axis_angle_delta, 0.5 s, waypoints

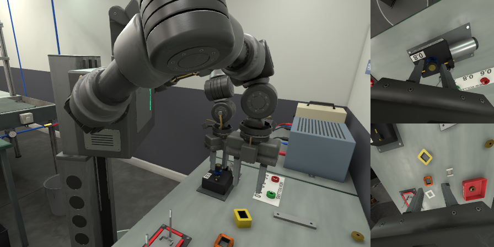R 467 -306 178, 0 0 -100, 90 -43 0, 44. L 423 -56 88, 0 -1 -100, 88 48 0, 41. Base. Camera 340 -759 466, -6 95 -30, 100 8 4

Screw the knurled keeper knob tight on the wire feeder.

right position: 0.0 0.0 0.0; rotation: -0.28 0.94 -0.18 0.1
left position: 0.0 0.0 0.0; rotation: 0.00 0.00 1.00 70.7
base: 0.0 0.0 0.0
